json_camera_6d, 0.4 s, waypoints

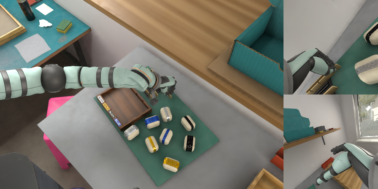R 35 184 434, 41 -43 80, 91 21 -35, 81, tips 13 -10 103, 18 89 104, 3 90 105. L 106 -6 996, 14 51 85, -84 52 -17, 0, tips 13 -34 104, 16 -44 106, 4 -44 105. Base. Camera 863, -6 -56 -83
{"right": {"position": [0.035, 0.184, 0.434], "rotation": [0.015, -0.877, -0.479, 0.913, 0.208, -0.351], "gripper": 0.081, "thumb": [0.013, -0.010, 0.103], "index": [0.018, 0.089, 0.104], "middle": [0.003, 0.090, 0.105]}, "left": {"position": [0.106, -0.006, 0.996], "rotation": [0.527, 0.688, -0.499, -0.838, 0.518, -0.170], "gripper": 0.000, "thumb": [0.013, -0.034, 0.104], "index": [0.016, -0.044, 0.106], "middle": [0.004, -0.044, 0.105]}, "base": [0.000, 0.000, 0.000]}

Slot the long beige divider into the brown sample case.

{"right": {"position": [0.036, 0.184, 0.434], "rotation": [0.014, -0.878, -0.479, 0.913, 0.207, -0.352], "gripper": 0.081, "thumb": [0.013, -0.010, 0.103], "index": [0.018, 0.089, 0.104], "middle": [0.003, 0.090, 0.105]}, "left": {"position": [0.105, -0.015, 0.984], "rotation": [0.527, 0.688, -0.499, -0.838, 0.518, -0.170], "gripper": 0.000, "thumb": [0.015, -0.049, 0.099], "index": [0.016, -0.034, 0.101], "middle": [0.004, -0.039, 0.103]}, "base": [0.000, 0.000, 0.000]}
